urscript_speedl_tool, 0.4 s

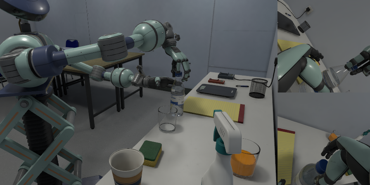R 178 254 879, 0 100 1, 49 1 -87, 58, tips 15 11 125, 24 83 125, 7 84 125, -10 40 66. L 146 320 949, 32 0 -95, -95 -2 -32, 96, tips 15 12 123, 21 -106 124, 4 -106 125, -13 -107 122. Camera 451, -1 35 94, 100 2 0

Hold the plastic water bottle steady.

speedl(in_tool([-0.001, -0.002, -0.064, 0.00, 0.00, 0.00]), a=5) # right
rq_move(100) # right
set_thumb([0.000, 0.000, 0.000]) # right
set_index([0.000, 0.000, 0.000]) # right
set_middle([0.000, 0.000, 0.000]) # right
set_ring([0.000, 0.000, 0.000]) # right
speedl(in_tool([0.000, 0.000, 0.000, 0.00, 0.00, 0.00]), a=5) # left
rq_move(0) # left
set_thumb([0.000, 0.000, 0.000]) # left
set_index([0.000, 0.000, 0.000]) # left
set_middle([0.000, 0.000, 0.000]) # left
set_ring([0.000, 0.000, 0.000]) # left
